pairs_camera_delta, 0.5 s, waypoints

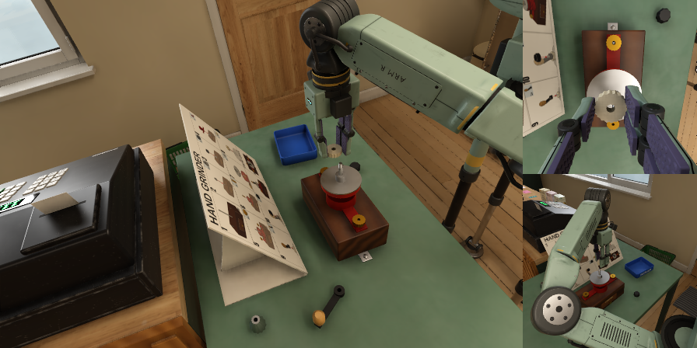R 146 -58 665, 18 70 69, 94 -32 9, 31. Base. Camera 672, -17 -70 -69

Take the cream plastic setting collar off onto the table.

position x=-54 y=-8 z=+105 rotation rx=+0.0 ry=-0.1 rz=+0.2 grip=-31
